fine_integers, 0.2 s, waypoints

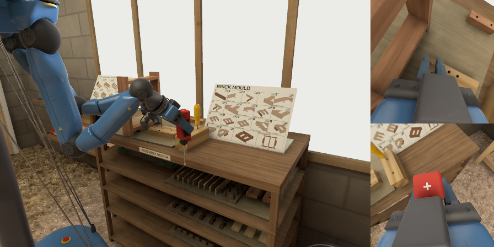R 438 -481 177, 70 -14 -70, -20 -98 0, 46. L 621 -30 78, 55 34 -77, 53 -85 0, 19. Base. Camera -122 -1107 455, 63 71 -30, 74 -67 -3
43773,-48062,17723,28132,-2794,11810,4613,62080,-3021,7828,-26821,-7686,-9784,1908,0,0,0

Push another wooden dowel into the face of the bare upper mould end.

43735,-48026,17827,28125,-2790,11817,3651,62124,-3042,7676,-26820,-7686,-9793,1908,25,-11,-2
